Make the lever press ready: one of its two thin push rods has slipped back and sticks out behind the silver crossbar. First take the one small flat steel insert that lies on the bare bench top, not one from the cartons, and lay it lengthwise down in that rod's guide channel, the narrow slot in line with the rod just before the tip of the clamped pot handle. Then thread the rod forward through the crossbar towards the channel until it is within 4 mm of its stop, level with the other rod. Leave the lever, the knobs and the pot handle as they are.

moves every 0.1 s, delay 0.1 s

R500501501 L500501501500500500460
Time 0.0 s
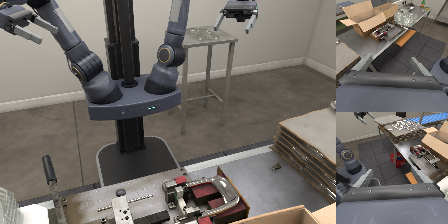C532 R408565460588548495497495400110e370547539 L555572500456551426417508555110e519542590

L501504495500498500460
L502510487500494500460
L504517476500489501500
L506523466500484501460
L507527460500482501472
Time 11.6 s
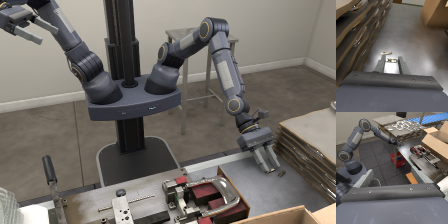C532 R408565459588548496497496400110e370547539 L581655409537552423410500457035e542576513

Le511502506
Le512503507
Le513504507
Le515506508
Le516507509
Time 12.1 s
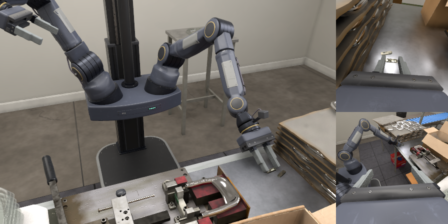C532 R408565459588548496497496400110e370547539 L581655409537552423410500457035e548578516

Le517508509
L500498501e513506508
L499491500e503497505
L497482499e492487503
L495471499e482477502
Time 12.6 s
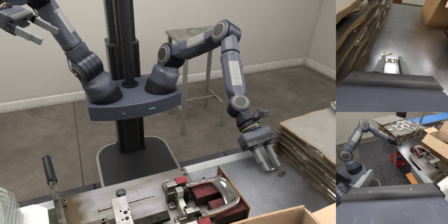C532 R408565459588548496497496400110e370547539 L581654409537552423410500457035e555581520

L492463498e476473502
L487454495e478474505
L479455491
L469461486501501499500
L459472482502502498500
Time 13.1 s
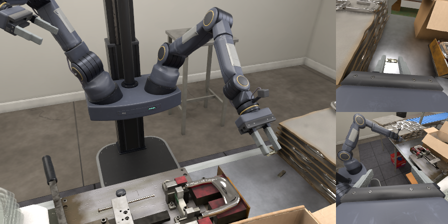C532 R408565459588548496497495400110e370547539 L575633406537551423410500457035e546570522

L453486479501502497500
L450494477501502497500
L450499476501502497500
L451500477501502497500
L448501477502503497500
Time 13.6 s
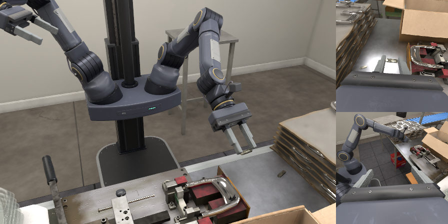C532 R408565459588548496497496400110e370547539 L551624394537552423408506461035e535570514

L450500478502502497500
L451501477501502497500
L450502477501502498500
L450504477501502498500
L453507479
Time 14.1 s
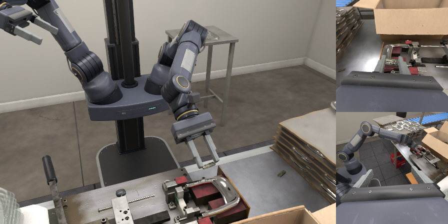C532 R408565459588548495497496400110e370547539 L523625381536553423407512465035e520579501

L463508483499501499500
L474508488
L484505493
L490504497500500500500
L495502499
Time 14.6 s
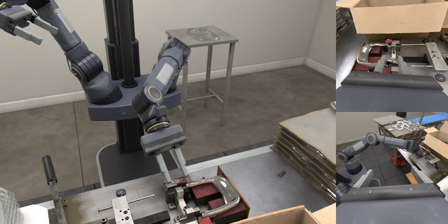C532 R408565459588548496497496400110e370547539 L505628372536552423407514466035e505592493

L498501500
hold
hold
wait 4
L501499502
hold
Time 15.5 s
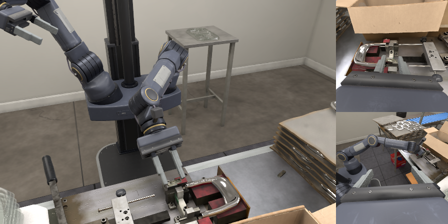C532 R408565459588548496497496400110e370547539 L503629371536552423407514466035e503593492

hold
hold
L500502502
L500503503
L501504503
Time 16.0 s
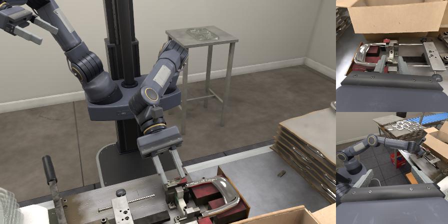C532 R408565459588548496497496400110e370547539 L503629371536552423407514466035e504593492

L501505502
L501506502
L500506502
L500505502
L500506501
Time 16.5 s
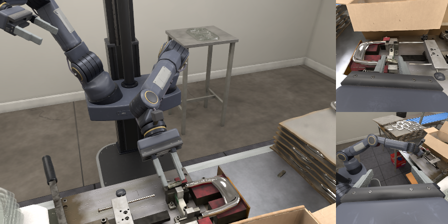C532 R408565459588548496497496400110e370547539 L503631372536552423407514466035e504593492

L501505501
L501504501
L501504502
L501504502
L501503502
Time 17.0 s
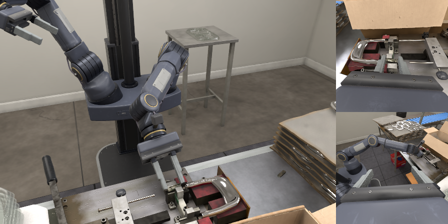C532 R408565459588548496497496400110e370547539 L503634372536552423407514466035e504594492

L501503501
L501504501
hold
L500502502
hold
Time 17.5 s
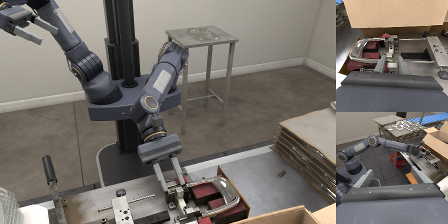C532 R408565459588548496497496400110e370547539 L503635372536552423407514466035e504594492

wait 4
L500501501
hold
hold
hold
L501501501500500500510
L501501501500500500505
hold
hold
hold
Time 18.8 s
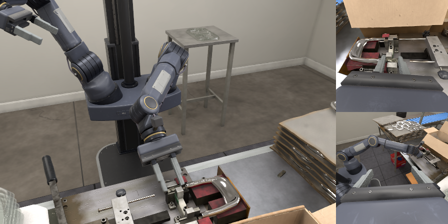C532 R408565459588548496497496400110e370547539 L503636372536552423407514466039e504595492

hold
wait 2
R505506492500504500460 L500496502
R510511481500508500460 L500490503500500500540
R516517470501512501460 L501482506500500501540
R520522462501516501500 L504477511500500501540
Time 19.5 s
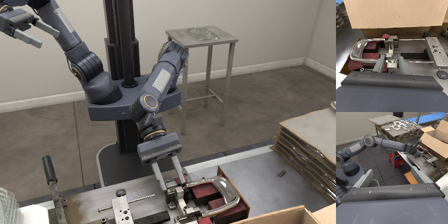C532 R409566457587548492493496400110e371547538 L503635372536552423407514466040e504594492

R522524458501518500460 L511475522500500502540
R521525456501519500460 L518475532500500504540e525455525
R521524457501519501460 L522476537501499505540
R521524457501519501460 L521476538501500505539
R520524457501518501462 L520476536501500504500
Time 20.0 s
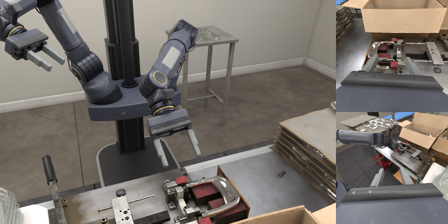C532 R419578435581549468464498407046e378544531 L509622382534554423407510466078e514575503

R520525456500518501500 L522475537501500504500
R519524457500518500500 L521477536501500505500
R519524458501518500500 L520477535501500505500
R520525457501518501500 L517480530501500504500
R519524458500517501500e536502470 L512488521
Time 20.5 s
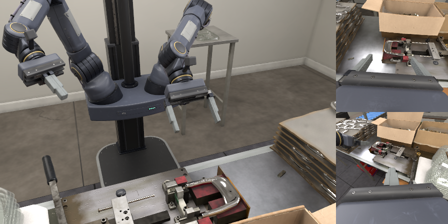C532 R431593408564552443434500425000e390543518 L521607403529558424406502466110e528559521

R519524459500516500500 L506494511500500501500
R519524458501515500500
R519525458501515500500
R520525458500515500500
R519525459500513500500
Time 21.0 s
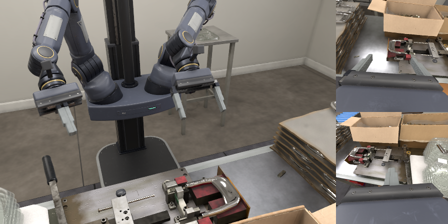C532 R441606385545554429415500447000e410547500 L524604409527559424406500466110e531556527

R519526460500511500500
R518528460500509500500
R517528462500507500500
R515526466500504500500
R513524472499502500500
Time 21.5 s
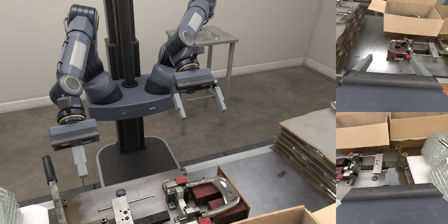C532 R450619365531555422407500463000e430562483 L524604409527559424406500466110e531556527

R509528480499501500500
R506531488
R503527494
R501518499
R500511501
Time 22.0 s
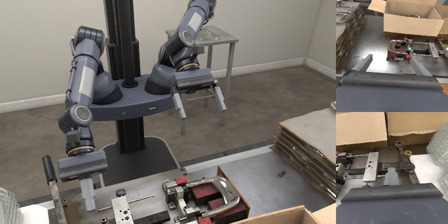C532 R455635353529555421406500466000e433575472 L524604409527559424406500466110e531556527

R499506502
R500503501
R500502501
hold
hold
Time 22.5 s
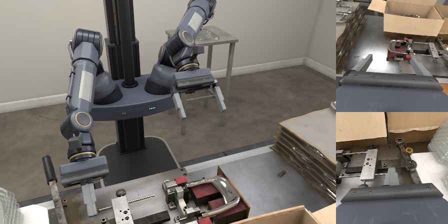C532 R455638353529554421406500466000e432576471 L524604409527559424406500466110e531556527

hold
hold
hold
R499500503
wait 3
R503502503
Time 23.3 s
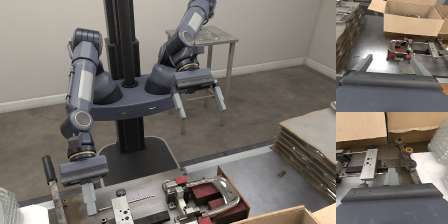C532 R455638353529554421406500466000e432575471 L524604409527559424406500466110e531556527

R506502505
R508501505
R508500504
R509500504
R508500504
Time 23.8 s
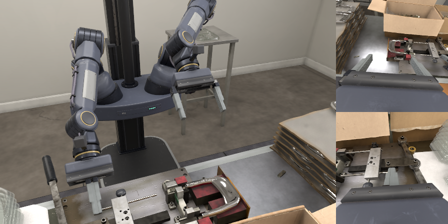C532 R458639355529554421406500466000e434575472 L524604409527559424406500466110e531556527

R507500504
R507500504
R507500504
R506500503
R505500503
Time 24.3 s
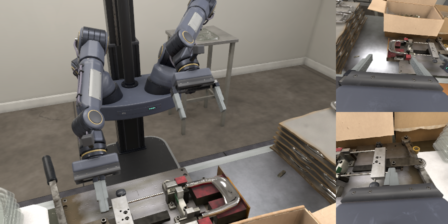C532 R462639356529554421406500466000e436575474 L524604409527559424406500466110e531556527

R504500503
hold
hold
hold
R497494503
R494486507500500500540
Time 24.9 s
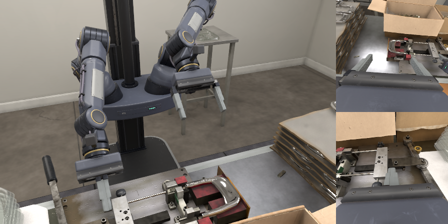C532 R464639357529554421406500466000e437575474 L524604409527559424406500466110e531556527

R491473517500500500540
R491463527500500500540
R494460536500500500540
R498465540500500500540
R499473535500500500540
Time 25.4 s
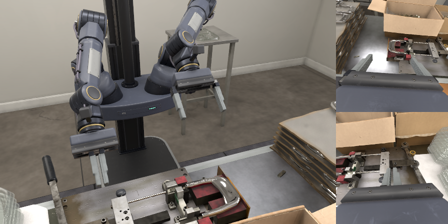C532 R460623367529554421406500466013e435561486 L524604409527559424406500466110e531556527

R499480527500500500540
R499488518501500500540 L500501501
R500493512501500500540
R500496507500501500539
hold
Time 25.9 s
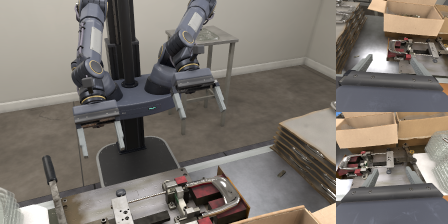C532 R460613380529555421406500466085e434552498 L524604409527559424406500466110e531556527

R500500502
hold
hold
hold
hold
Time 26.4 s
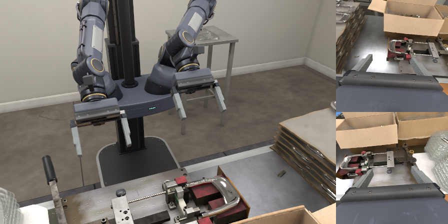C532 R460612381528554421406500466110e435552500 L524604409527559424406500466110e531556527

hold
hold
hold
hold
hold
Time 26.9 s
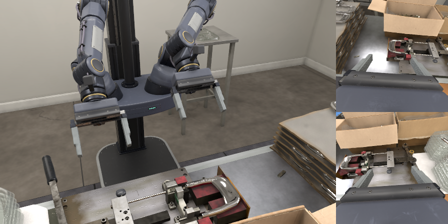C532 R460612381528554421406500466110e435552500 L524604409527559424406500466110e531556527

done
